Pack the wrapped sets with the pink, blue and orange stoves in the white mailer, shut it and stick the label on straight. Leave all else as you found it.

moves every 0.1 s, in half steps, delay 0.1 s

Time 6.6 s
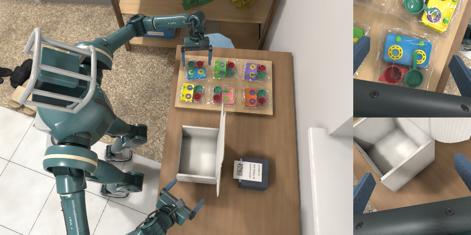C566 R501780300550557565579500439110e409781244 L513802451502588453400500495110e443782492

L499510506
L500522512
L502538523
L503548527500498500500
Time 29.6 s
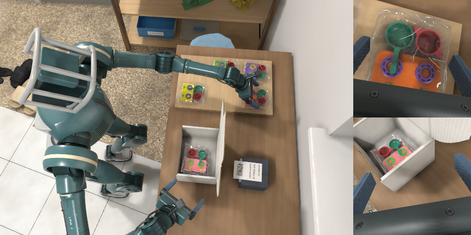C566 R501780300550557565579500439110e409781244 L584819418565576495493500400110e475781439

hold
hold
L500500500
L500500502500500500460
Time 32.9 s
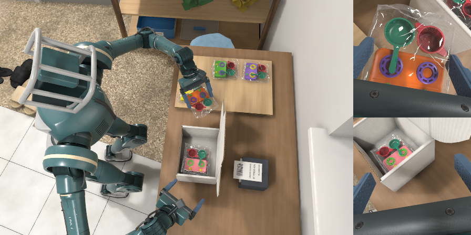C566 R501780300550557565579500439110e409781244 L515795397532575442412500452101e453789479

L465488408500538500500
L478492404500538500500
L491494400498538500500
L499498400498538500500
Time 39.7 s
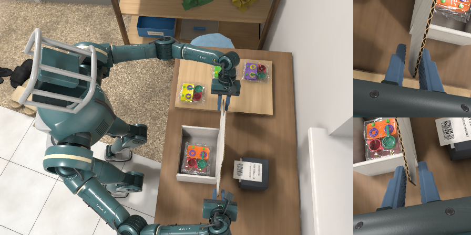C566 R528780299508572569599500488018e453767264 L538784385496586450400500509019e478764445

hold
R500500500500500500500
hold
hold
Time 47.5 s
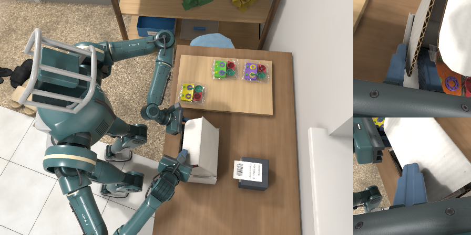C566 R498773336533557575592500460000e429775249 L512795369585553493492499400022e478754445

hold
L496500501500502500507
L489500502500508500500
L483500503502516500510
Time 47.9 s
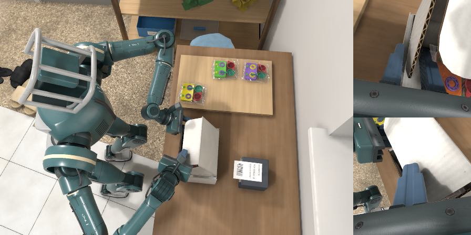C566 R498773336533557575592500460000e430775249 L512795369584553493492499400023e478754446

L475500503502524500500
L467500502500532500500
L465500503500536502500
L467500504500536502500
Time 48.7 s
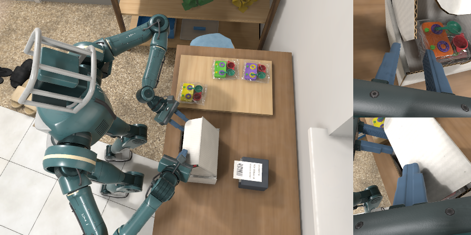C566 R498773336533557575592500460000e429775249 L500795371573554459451501413032e471752466

L496490542500536502500
L505490548500538502495e426474585
L515488548500538502500e430462568
L524484533500534500496
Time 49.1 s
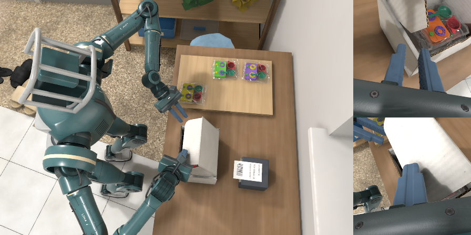C566 R498774336533557575592500460000e429775249 L499793380557556440427501432018e455746487

L530482514500530500500
L535484499500528502500
L535486497500524502496
L535486497500518500500
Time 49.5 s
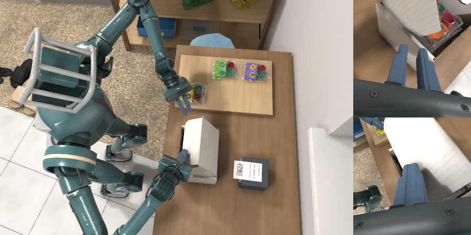C566 R498774336533557575592500460000e429775249 L504790383544556430415500447014e452737487

L532486494500514498500
L528488491500514500500
L526490493500514500500
L534486490500520500500
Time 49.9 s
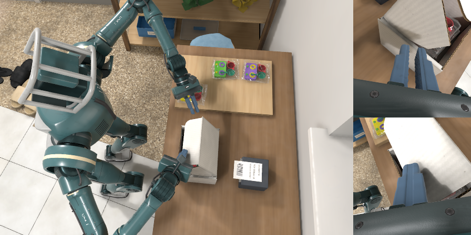C566 R498774336533557575592500460000e430775249 L511787382536556425410501457010e454735484

L552478486502530500503
L564474484500536500490
L567472482498538500500
L561474479498536500500
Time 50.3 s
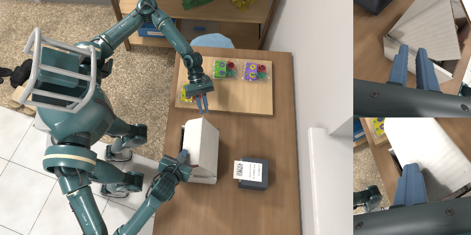C566 R498774336533557575592500460000e430775249 L521783380521557421403500475008e462747480

L556476472500532500500
L539482457500524498500e544498419
L519490434500516498500
L500498418
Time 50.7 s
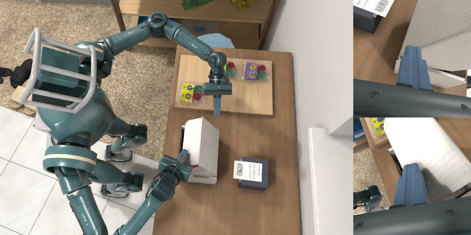C566 R498774336532557575592500460000e430775249 L532778374501557418400500498000e472751464

L484506413500502500500
L475510428
L468514453
L471514480
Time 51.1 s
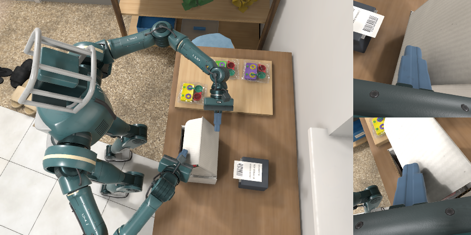C566 R498774336532557575592500460000e430775249 L530779357498557418400500502000e476750453

L478510496
R500506500 L485508501
R500514502 L490506500
R497524506 L488508500
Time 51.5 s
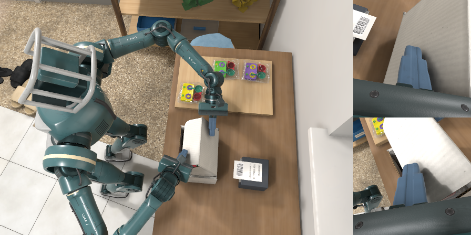C566 R498774336532557575592500460000e429775249 L526780355499557418400501501000e476751455

R495530507 L484510501
R492532509 L482512500
R492532509 L480512500
R495534507 L480514500
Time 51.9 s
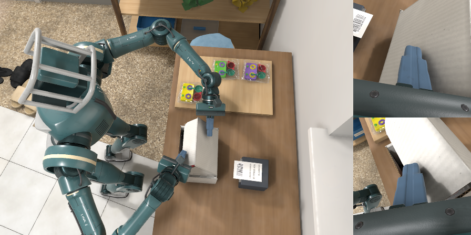C566 R496779336533557575592500460000e427777248 L523782355499557418400501501000e475751457

R497534507 L480514500
R498534508 L482516500
R498532508 L482516500
R500530508 L482518500
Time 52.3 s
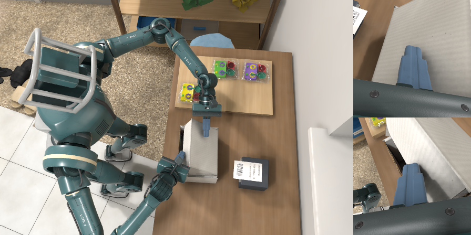C566 R495786338532557575592500460000e425779248 L520784355499557418400501501000e474751459

R501528506 L482518500
R501524506 L482520500e497498507
R498522508 L484520501
R498520510 L484520501
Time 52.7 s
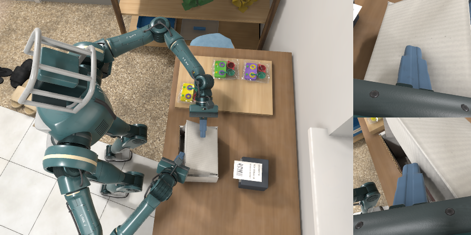C566 R495792338532558575592500460000e423780248 L517787355500557418400501501000e474752461

R496518509 L484522501
R496518509 L484524499
R497514507 L486522499
R498508508 L488520500
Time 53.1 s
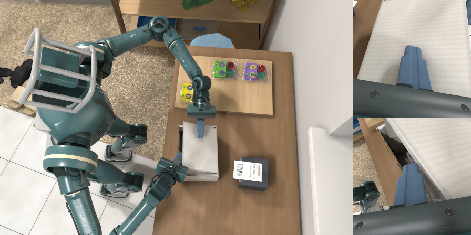C566 R493797340532558575592501460000e422782248 L515790356500556417400501501000e473753462

R500504508
R499498506 L492516498504502503500
R494494501 L492520498
R485486493 L490526500
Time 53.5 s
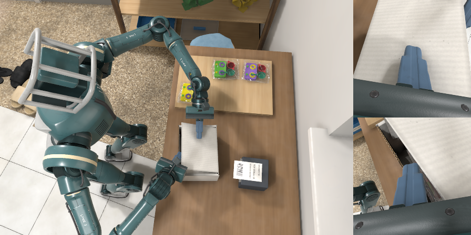C566 R492798341532558575592501460000e422782248 L514791356500556417400501501000e473753463

R479480484 L487534502
R482474468 L487540502
R489474453 L490538500
R498472436 L494530501
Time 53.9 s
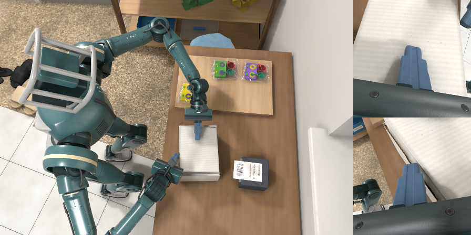C566 R488795337532557575592500460000e417778245 L512796356499557418400500502000e473755463

R509470424 L496526501
R514470419 L498522502
R515472421 L500516500
R513476433 L502518502
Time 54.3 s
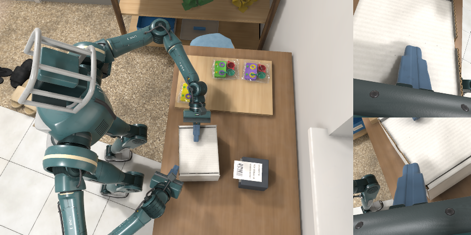C566 R490789322533557575592500460000e409770241 L511800356499557418400500502000e473757463

R511484453 L502518502
R507492473
R504498489
hold
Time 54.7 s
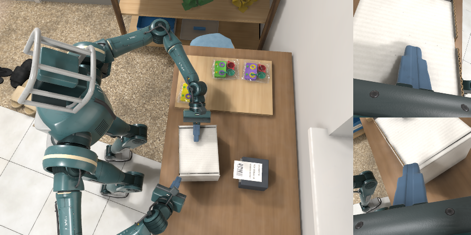C566 R492785312533557575592500460000e406766240 L511800356499556417400501502000e473758463

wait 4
R502502498
hold
hold
R502502500
hold
R502502500500500500513 L500516502
R507502497499498496500 L501508506504496501500
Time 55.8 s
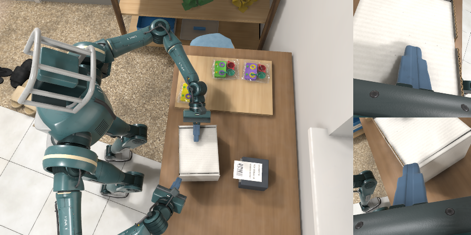C566 R492785311533557575592500460000e406766240 L511800356499556417400501502000e473758463

R512500492496496489525 L503496515504494501500
R519500485491492482500 L510480533504488501500
R526500481489490475511 L517464548502484500500
R530498479487488471500 L522464563500482500500
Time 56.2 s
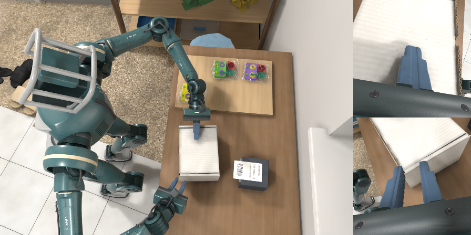C566 R494786310535557574592492463025e406767240 L512799359502557418400500497000e471755466

R532500480488486469500 L525474568500484500500
R535502488488486467500 L519486557500488500500
R538504495486488467500 L513490537500492500500
R541504500486488467500 L507496518
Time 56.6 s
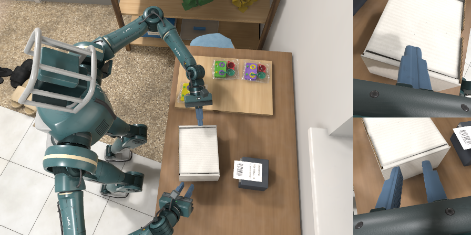C566 R501785306540555573591469473029e409771241 L516793372512557419401500486000e465752476

R540502502486488467500 L503498507500498500500
R540504504486488467500
R540502504486488467500 L500500500
R540502504486486469500
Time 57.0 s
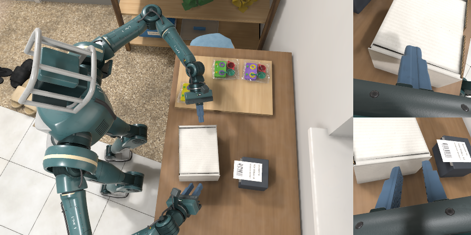C566 R510786307548552571581443487029e416777244 L517792374514557419401500484000e464751477

R540504504486486469500
R540504506488488469500
R540502506488488467500
R540502504486488467500
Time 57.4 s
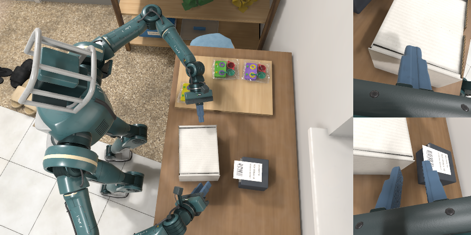C566 R518787307552548571568427500029e420781247 L517792374514557419401500484000e464751477

R538502503486488467500
R538502505488488469500
R540502506488486469500
R540504504486486467500
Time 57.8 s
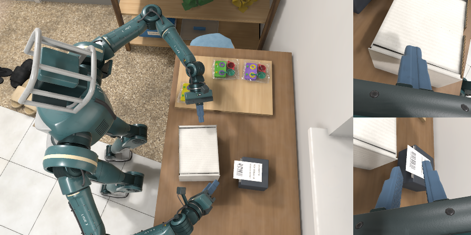C566 R526787309556542572548413513029e425786251 L517792374514557419401500484000e464751477

R538508505486488469500
R537520507489490473500
R538538512492492480500
R540560516496496489500
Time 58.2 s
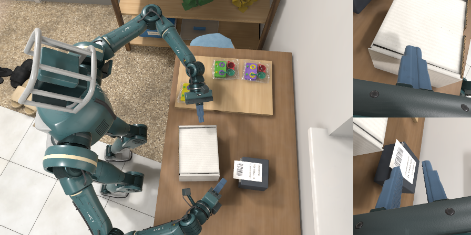C566 R534789310557536574527407525029e431791256 L517792374514557419401500484000e464751477

R537574517
R528564516
R517544509
R507522503
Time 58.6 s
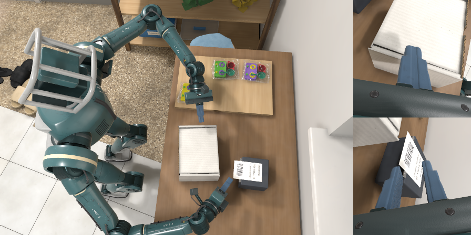C566 R542803314558534574522406527029e436797264 L517792374514557419401500484000e464751477

hold
R500500500
hold
hold
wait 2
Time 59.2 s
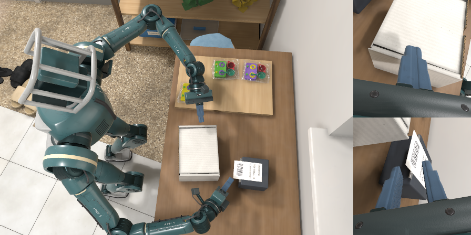C566 R542805314558535574522406527029e437798264 L517792374514557419401500484000e464751477

R498498500
R498498500500500498500
hold
R500500500500500500500
hold
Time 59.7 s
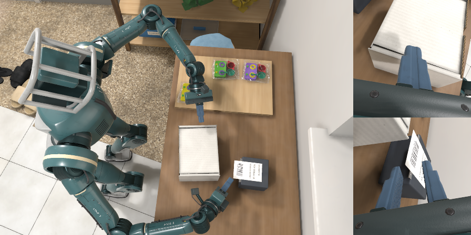C566 R542805314558534574521406527029e436798264 L517792374514557419401500484000e464751477

R502502502
R505508507
R511514516
R517518526
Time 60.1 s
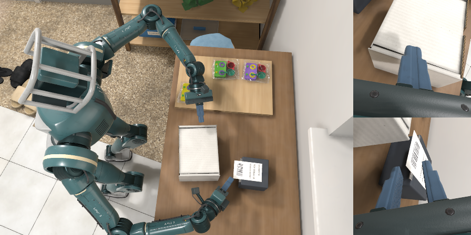C566 R543806315558534574521406527029e437798265 L517792374514557419401500484000e464751477

R521518530
R521514529
R518508524
R513502517
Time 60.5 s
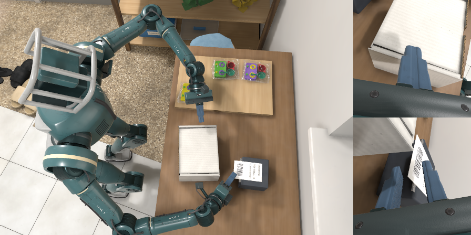C566 R547809321558534574521406527029e440799269 L517792374514557419401500484000e464751477

R508502510
hold
hold
hold
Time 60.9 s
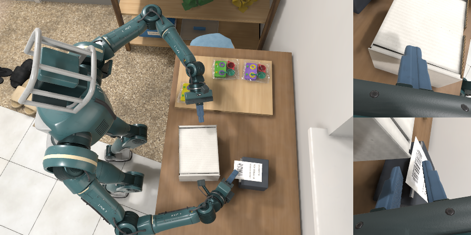C566 R548809323558534574521406527029e442800271 L517792374514557419401500484000e464751477

R500500500500500500472
hold
hold
hold
hold
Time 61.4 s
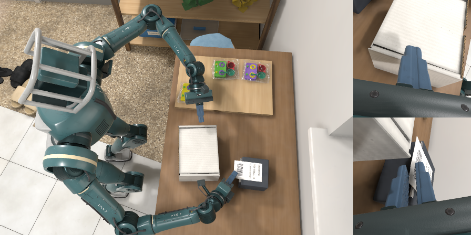C566 R548809323558534574521406527003e442799271 L517792374514557419401500484000e464751477

hold
R498508500
hold
hold
R498498500
